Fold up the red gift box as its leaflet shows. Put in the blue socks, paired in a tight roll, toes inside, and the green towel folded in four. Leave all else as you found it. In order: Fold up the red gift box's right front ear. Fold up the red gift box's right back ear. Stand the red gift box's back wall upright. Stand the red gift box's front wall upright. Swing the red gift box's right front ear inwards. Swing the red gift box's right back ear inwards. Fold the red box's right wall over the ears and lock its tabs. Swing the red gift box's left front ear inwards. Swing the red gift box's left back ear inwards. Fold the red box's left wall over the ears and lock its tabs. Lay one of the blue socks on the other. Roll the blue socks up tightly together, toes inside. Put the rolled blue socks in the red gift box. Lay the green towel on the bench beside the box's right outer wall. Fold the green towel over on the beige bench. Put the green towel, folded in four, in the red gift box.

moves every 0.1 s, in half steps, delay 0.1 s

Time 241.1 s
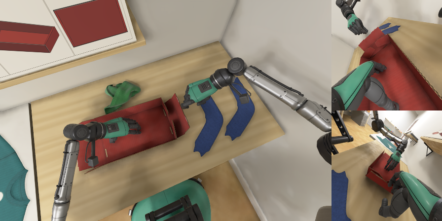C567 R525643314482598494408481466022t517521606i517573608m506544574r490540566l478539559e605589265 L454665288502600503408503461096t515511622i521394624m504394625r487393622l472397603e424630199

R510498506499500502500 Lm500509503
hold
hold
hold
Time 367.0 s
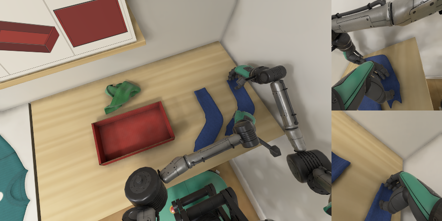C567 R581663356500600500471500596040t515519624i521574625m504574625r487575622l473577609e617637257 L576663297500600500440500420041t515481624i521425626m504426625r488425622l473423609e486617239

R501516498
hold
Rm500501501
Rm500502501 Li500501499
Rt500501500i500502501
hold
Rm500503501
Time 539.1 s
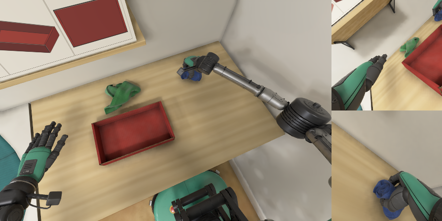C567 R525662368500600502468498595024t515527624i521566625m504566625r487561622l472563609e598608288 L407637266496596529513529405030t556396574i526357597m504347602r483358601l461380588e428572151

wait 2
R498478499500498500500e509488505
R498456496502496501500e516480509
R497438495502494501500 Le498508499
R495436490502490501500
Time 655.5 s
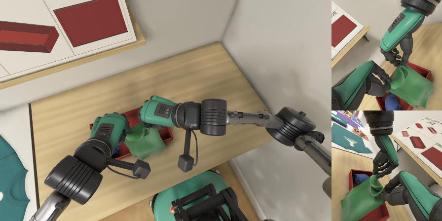C567 R484613286474596509409472531001t518539625i519557627m505552625r488547620l472548609e593615284 L467614279501599512496512401002t511461624i520446626m504443626r487452621l472451609e422575176

R488526538502502504500 L486526538510498501500
R488526538502502507500 L486526538510500501500
R488524538 L486524538508500499500
R487526536502502504500 L486524538508500499500
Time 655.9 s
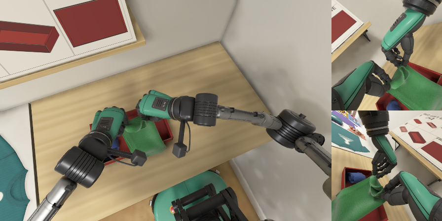C567 R482618293470595511411468532001t518539625i519557627m505552625r488547620l472548609e594617283 L463619288500598518496518402002t511461624i520446626m504443626r487452621l472451609e422577179

R486524538502502504500 L484524537508500499500
R484526537503500505500 L484524537508500499500
R486524538 L484524537508500499500
R487524533502500504500 L485522535i500516494
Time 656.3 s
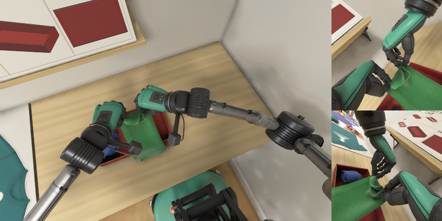C567 R478623301468594512412466532001t518539625i519557627m505552625r488547620l472548609e594618282 L460624295501597523496523403002t511461624i520446626m504443626r487452621l472451609e422580183

R488520532502500504500 L487520533504500501500
R489516528 L488516529504500501500m500509496
R492512522500500503500 L490514523r501501500
R492510515 L493508517503500500500m500509496
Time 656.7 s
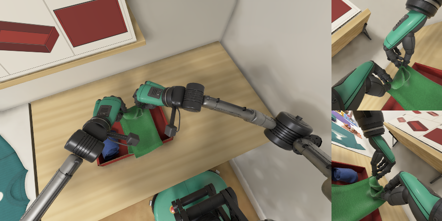C567 R476627308466593513412464532001t518539625i519557627m505553625r488547620l472548609e593618282 L457628302501597526496526404001t513461624i524448626m504443626r487452621l472451609e423582188

R496508510502500501500 L495506512
R498502506502500501500 Lr500501500
R500500503
hold
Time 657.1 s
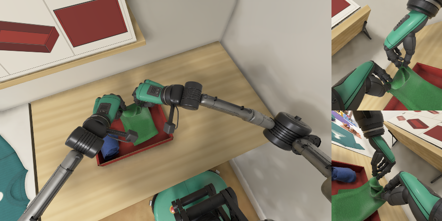C567 R475628310465593513413463532001t518539625i519557627m505553625r488547620l472548609e592618282 L456629304501596527496527404001t513461624i524448626m504443626r488453622l472451609e423583190

hold
L500500500
hold
R499504502 L499504504
R498508506 L498508506
R495514512 L496514510
R494520513500500497500 L495520512497500500500
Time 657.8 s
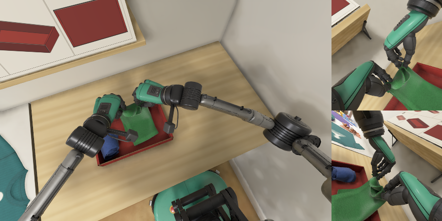C567 R474629310465593513413462532001t518539625i519557627m505553625r488547620l472548609e592619281 L456630305501596527496527404001t513461624i524448626m504443626r488453622l472451609e423583190

R494526513498500496500 L495526512
R495530512497500495500 L496530510494500500500
R498530506498500493500 L499530504492500501500t505476490e502500515
R500528500498500490500 L501528498492500501500e502498513
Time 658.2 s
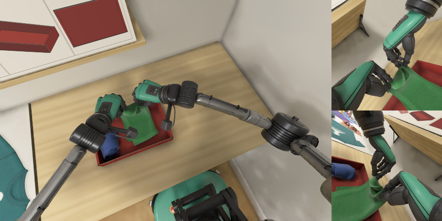C567 R473634313467594512412465532001t518539625i519557627m505553625r488547620l472548609e590619281 L455635307501597525496525403001t513461624i524448626m504443626r488453622l472451609e424585193

R505524488496500489500 L506524487492498501500
R508520478496500489500 L511522475492498501500
R511518470496500489500 L512520468490500502500
R509516471496500489500 L512516471490500502500
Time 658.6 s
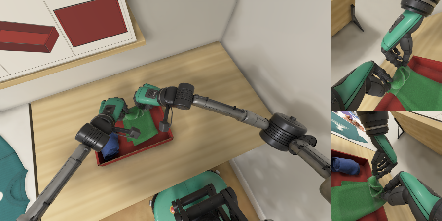C567 R474640311474596510410472533001t518539625i519557627m505552625r488547620l472548609e589619281 L456641305501598518497518402001t513461624i524448626m504444626r488453622l472451609e424585194

R511518472495500490500 L511516472490500499500
R511518472497500492500 L512518474490500499500
R511520472497500492500e504500501 L512520471490500499500
R510518474495500490500 L512520471492500501500
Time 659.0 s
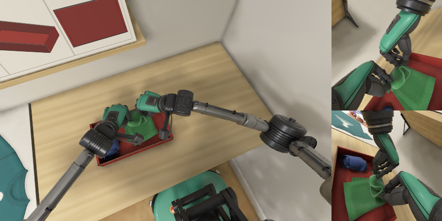C567 R477644306480598507408479534001t518539625i519557627m505552625r488547620l472548609e590620280 L459645299500599512496512401001t513462624i524448626m504444626r488453622l472451609e424585192

R510520477495500490500 L511520472492500501500
R507522477497500492500 L510522477492500501500
R505524483498500493500 L509524484
R504524490498500493500 L505524491494502500500
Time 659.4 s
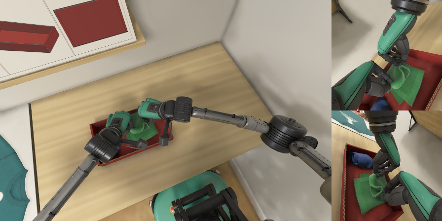C567 R479648300487599505407486534001t518539625i519557627m505552625r488547620l472548609e590621280 L461649293500600506497506400001t513462624i524448626m504444626r488453622l472451609e423586191

R504524495 L502524494
R501520498 L501520498497500500500
R501516498 L501516498
R501510498 L501510498
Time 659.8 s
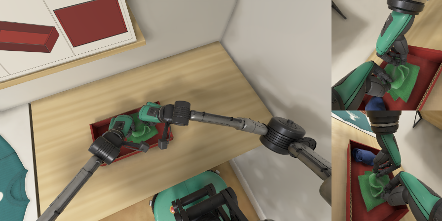C567 R479653299490599504407489535001t518539625i519557627m505552625r488547620l472548609e590622279 L461654292500600503496503400001t513462624i524448626m504444626r488453622l472451609e424587192

R500506500
hold
hold
hold
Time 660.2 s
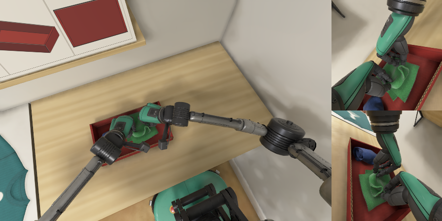C567 R479654299490599504407489535001t518539625i519557627m505552625r488547620l472548609e590622278 L462655292500600503496503400001t513462624i524448626m504444626r488453622l472451609e424588192

R501504498t499523491i501483494m500496498r500502501l500502500 L498508499t504479492i496511495m501506497r500498500l500498501
R503512497t498508496i502495497m500505499r499509501l499509501 L498516499t503493497i497500499m500498499r499489501l498492501
R505516497t497492499i502508499m500512500r499521502l499521501 L497518497t503508500i498487500m500490499r500484501l499482501
R507514498t496485499i501513499m500515500r500517501l501520500 L496516499t503514500i499485499m500488499r500483500l500482500
R507510498t496483500i500513499m500513501r501509500 L497512497500502500500t503516501i499485499m500489500r501490499l501489499
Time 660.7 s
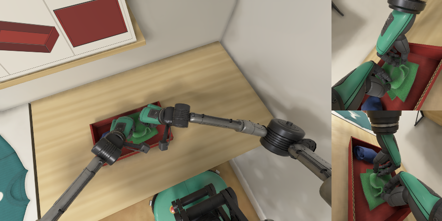C567 R480656299490599504407489535005t518538624i521559626m504558625r487556621l471558610e591623278 L461658292500600503496503400006t513462624i521443626m504440625r487444622l471443610e424589192

R504506498t498490500i500507499m500507500r500506500l501505499 L500510497500504500500t500510500m500494500r500492499l501493499
R501504498t500497500i500501499m500502500r500504500 Lt500503500m500498500
R501502498i500499500 L498502499i500497499l501497500
R503500500500500497500 L497500497497502500500
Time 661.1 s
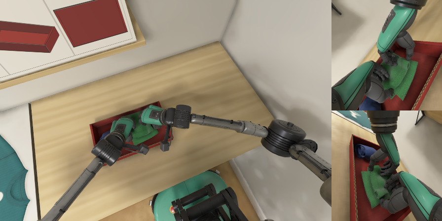C567 R480658298490599504407489535032t515523624i521570625m504570625r487569622l472571609e592624277 L461660291500600503494503400032t515477624i520429625m504430625r488431621l472429609e424589192

R504498498498500496500t500501500 L498500496497504500500t500498500i501498500r500501500l500501500
R505498497497500495500 L498500493497506500500t500492499i500503501m500501500r500504500l500504500
R508500497497500495500 L496500489499508502500t501484496i500508499m500504499
R510500495498500496500 L496500486497510500500t502479494i500512498m500506499
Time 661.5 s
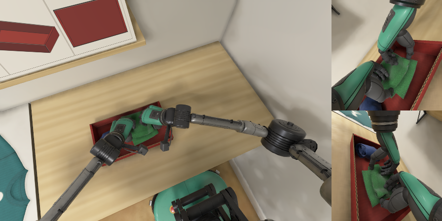C567 R481658298492600503407492535030t515524624i521570625m504570625r488570622l472571609e591623278 L461660290500600502492502400030t515474624i521428625m504430625r487432621l472430609e424589191

R512500495498500496500 L496500486497510500500t501487496i500509498r500502500l500502500
R512500495 L496500486497510500500t500498500i500504500r500502500l500503500
R511498496 L496500486497510500500t499505502i500500501m500501500r500503500l500503500e497488492
Ri500499500m499499500 Lt499507503l500503500
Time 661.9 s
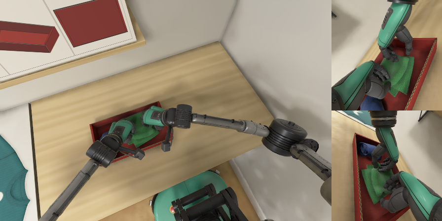C567 R484658297495600502406494535030t515524624i521570625m504570625r488570622l472571609e592623278 L460660288500600500485500401008t517458620i521436624m504434624r487435621l472433609e424588189

Lt499506502r500503500
Lt499505502i500501500l500502500
Li499500500m500501501
Lt500503501
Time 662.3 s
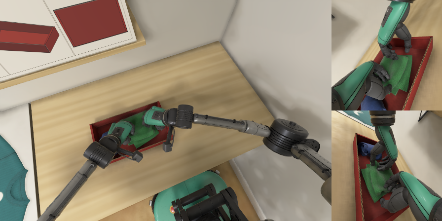C567 R484658297495600502406494535030t515524624i521569626m503569625r488570622l472571609e593623278 L460660287500600499482499402017t515466623i521435625m504434625r487439621l472437609e423587189

hold
Rm501499500 Li501500500r500501500l500501500
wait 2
R500502500 L500498500t500496499i500503500m500502499
Lt501490498i499505499m500504499
R501504498 L499496502t501485495i499508498m500505498
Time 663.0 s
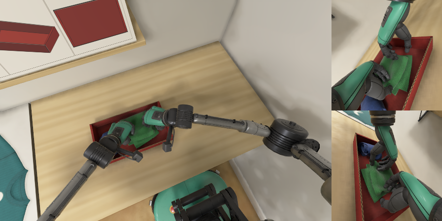C567 R484658297495600502406494535030t515524624i521569626m504569625r488570622l472571609e593623278 L459660287500600499482499402018t515467624i521435625m504435625r487440621l472438609e423587189

R501506498 L499498502t501487496i500508498m500505499r500501500l500501500
Ri499499499 Lm500504499r500502500
Rm499500499 L500500500l500502500
Lt501492497i499507498m500504499
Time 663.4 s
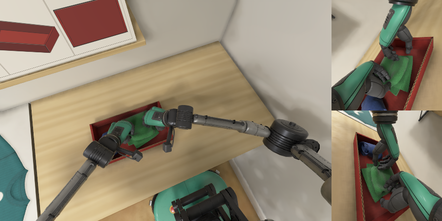C567 R484659297495600502406494535030t515524624i521569625m504569625r488570622l472571609e593623278 L459659287500600499482499402005t516458622i521439625m504438625r488441621l472439609e423586189

Lr500501500
Ri500499500 Ll501501500
Li500507498
L501496498r500501500
Ri501499501m500500501 L501490498
L501484496m500504499
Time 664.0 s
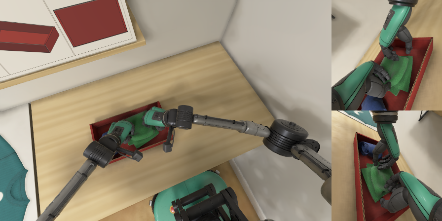C567 R484659297495600502406494535030t515524624i520569625m503569625r488570622l472571609e593623278 L460659287500600499482499402004t516458622i521439625m504439625r488443621l473441609e423586189

L502482494
Rm501500500 L505484494t501491497l500501500
R500500500 L505490494
L507496492i500507498
